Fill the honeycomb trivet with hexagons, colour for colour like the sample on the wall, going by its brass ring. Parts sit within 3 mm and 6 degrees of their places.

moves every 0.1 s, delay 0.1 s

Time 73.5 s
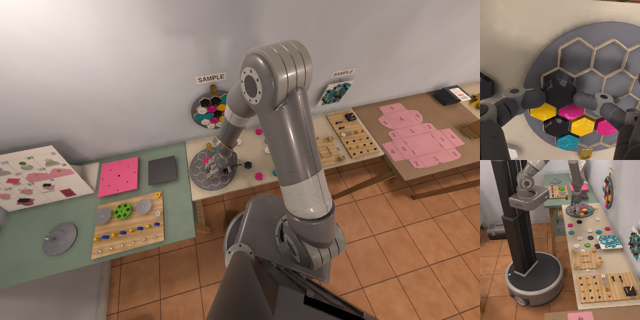C564 R481708336494600498403494476036t500469658i530611667m500528660r470612667e516548313 E519564

hold
R502507501501500500500
R502513501
R501511501
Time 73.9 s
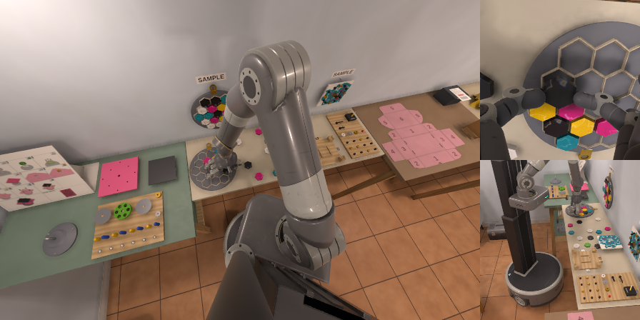C564 R482710336495600498403494476036t500469658i530611667m500528660r470612667e514550314 E519564

R501506501
R501503499
hold
hold
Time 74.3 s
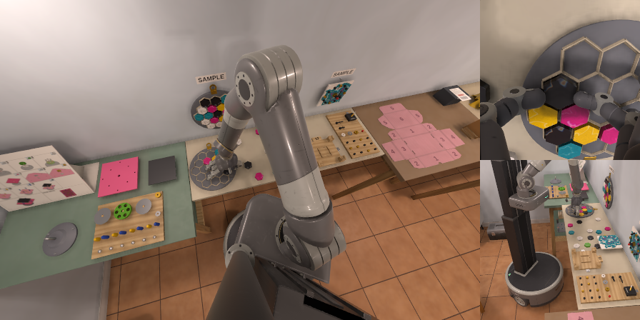C564 R482713336495600499403494476036t500469658i530611667m500528660r470612667e513551315 E519564

hold
R500499500t500501500i500500501
R500498500i500500501m500499500
R500496500t500499500i500499500m500501500
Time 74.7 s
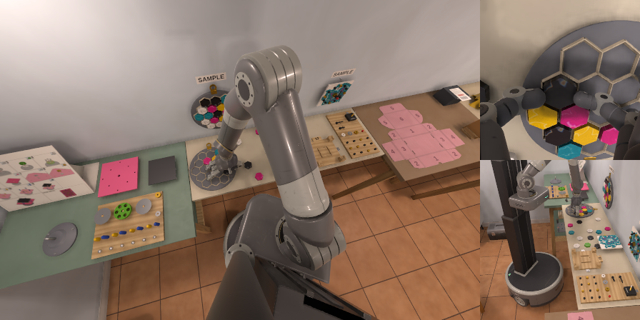C564 R482713336495600499403494476036t500469658i530611667m500528660r470612667e513551315 E519564

R502493501t500498500i500499500m500503500
R508491503501499500500t500496500m500504500
R516492507501497500500t500495500i500507495m500505500r500506496
R527493512501494500500i500510493m500504500r500509493
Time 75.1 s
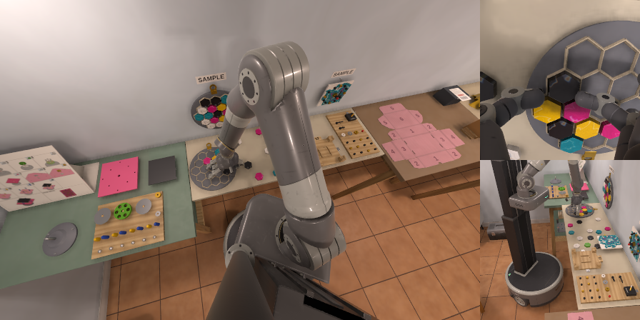C564 R486709338495600500404495474042t500466658i530611667m500531660r470612667e517548314 E519564

R537494515501493500500i500511492r500510492
R544496518501493500500i500508494r500508494
R547497520501493500500i500506496r500505496
R549498521501493500500
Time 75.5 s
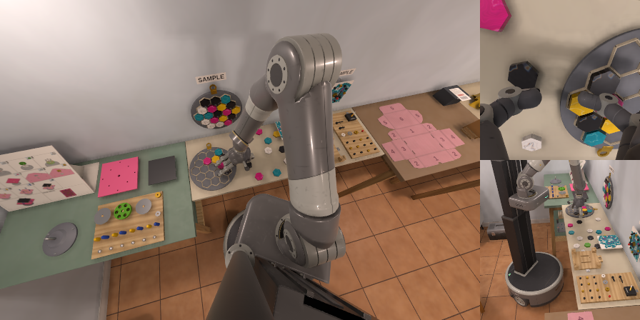C564 R504707346494600501407495463047t500464658i530622659m500534660r470623658e532547317 E519564

R549498521501494500500r500501499
R549499520501494500500
R549500521501493499500
R549501521501493499500
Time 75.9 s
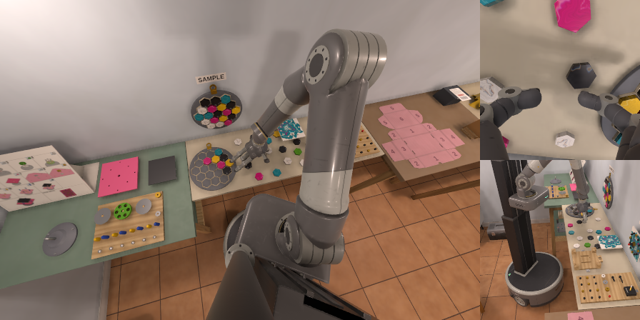C564 R525707355494600501412496453047t500464658i530624657m500534660r470624657e551547320 E519564

R549502521501493500500
R549502520501493500500
R549503521501493500500e535509500
R548505521502494500500e534511500
